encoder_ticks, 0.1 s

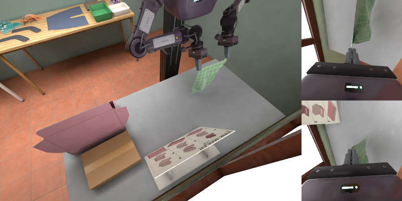R joints 33 44 -97 135 47 -90 -43, 320 -77 281, 46 1 -89, -89 -1 -46, 2. L joints -15 54 -44 142 11 -78 144, 317 153 281, 46 1 -89, -89 -1 -46, 2. Torso joints 944. Base. Camera 775 -606 885, -52 22 -83, 45 89 -4
2421,2547,943,3579,2588,1022,1559,2,1879,2664,1548,3664,2179,1162,3692,2,944,0,0,2048

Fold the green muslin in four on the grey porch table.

2421,2547,943,3579,2588,1022,1558,3,1878,2663,1548,3664,2179,1162,3691,0,944,0,0,2048
